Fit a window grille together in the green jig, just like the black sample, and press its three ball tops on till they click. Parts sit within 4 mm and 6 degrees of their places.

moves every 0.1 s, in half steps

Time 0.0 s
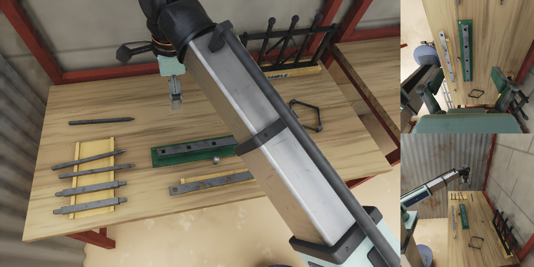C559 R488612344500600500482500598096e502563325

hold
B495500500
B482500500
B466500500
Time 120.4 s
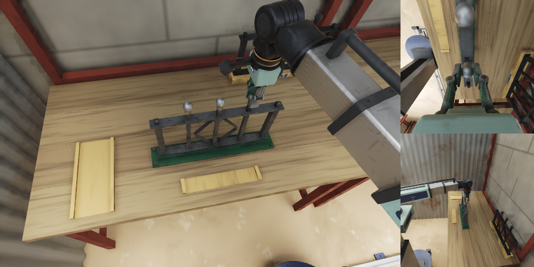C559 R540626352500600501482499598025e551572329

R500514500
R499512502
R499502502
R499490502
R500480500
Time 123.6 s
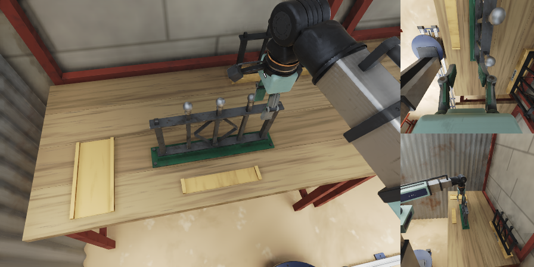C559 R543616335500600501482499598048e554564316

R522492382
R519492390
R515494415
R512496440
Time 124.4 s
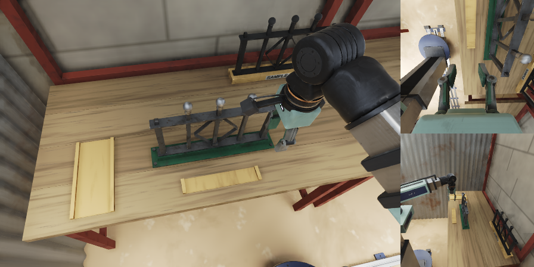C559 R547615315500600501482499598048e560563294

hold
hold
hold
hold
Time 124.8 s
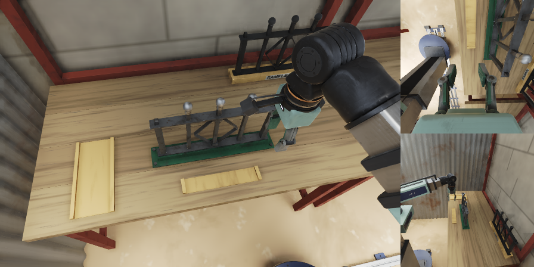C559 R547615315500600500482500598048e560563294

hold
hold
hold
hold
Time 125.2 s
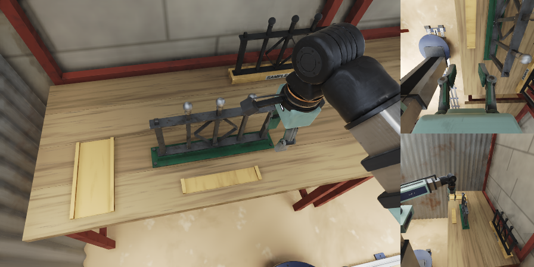C559 R547615315500600500482500598048e560563294

done
